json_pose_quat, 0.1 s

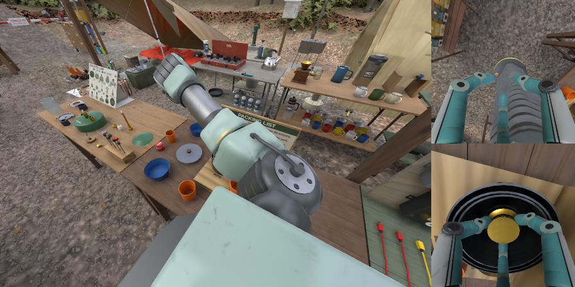R 265 -508 72, 0 0 -100, -30 -96 0, 48, tips 0 -31 145, 30 13 145, -27 16 145. L 352 332 383, 0 0 -100, 86 -50 0, 40, tips 0 28 147, 24 -14 147, -24 -14 147. Base. Head -59 45. Camera 65 -65 673, 36 -61 -71, -86 -51 0
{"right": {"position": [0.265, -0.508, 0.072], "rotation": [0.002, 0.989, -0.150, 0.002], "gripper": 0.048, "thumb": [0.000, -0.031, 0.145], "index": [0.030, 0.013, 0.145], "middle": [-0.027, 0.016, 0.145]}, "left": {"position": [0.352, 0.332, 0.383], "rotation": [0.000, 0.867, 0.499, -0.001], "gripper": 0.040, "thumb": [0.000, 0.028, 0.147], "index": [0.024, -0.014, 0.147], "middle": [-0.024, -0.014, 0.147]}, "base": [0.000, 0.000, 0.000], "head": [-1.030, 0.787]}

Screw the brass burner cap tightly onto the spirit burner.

{"right": {"position": [0.265, -0.508, 0.062], "rotation": [-0.001, 0.985, -0.170, 0.000], "gripper": 0.033, "thumb": [0.000, -0.006, 0.134], "index": [-0.006, -0.003, 0.126], "middle": [0.007, -0.004, 0.125]}, "left": {"position": [0.353, 0.331, 0.383], "thumb": [0.000, 0.027, 0.147]}}
